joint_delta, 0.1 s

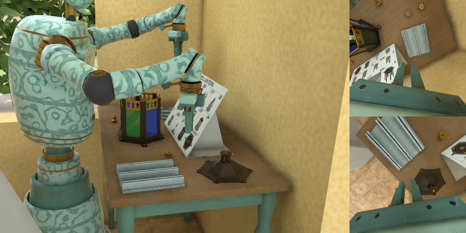R joints 80 56 -62 93 124 -127 -88, 519 -357 963, 0 0 -100, 26 97 0, 17. L joints 109 52 -79 90 151 -140 -121, 516 318 1102, -1 0 -100, 56 83 0, 17. Torso joints 293. Base. Camera 416 -1448 1336, 5 95 -29, 100 -4 2

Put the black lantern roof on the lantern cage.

R499501501500500501499500 L500500500502499501501500 B500498502
